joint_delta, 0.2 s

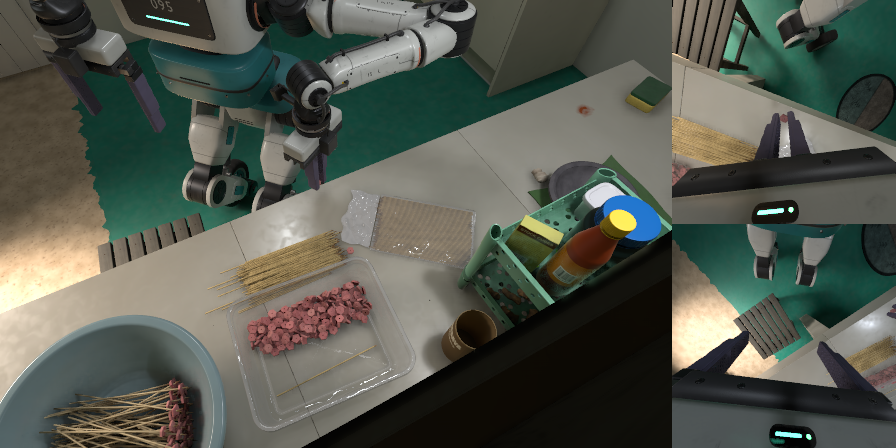R joints 115 8 -82 90 -65 101 -95, 372 25 218, 0 0 -100, 0 100 0, 128. L joints 58 95 -54 136 95 -91 118, 282 363 47, 0 0 -100, -97 26 0, 15. Torso joints 217. Camera 772 582 757, -48 -18 -86, -32 95 -1

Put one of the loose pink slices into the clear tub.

R500500500499500500500500 L522460536433508434479499
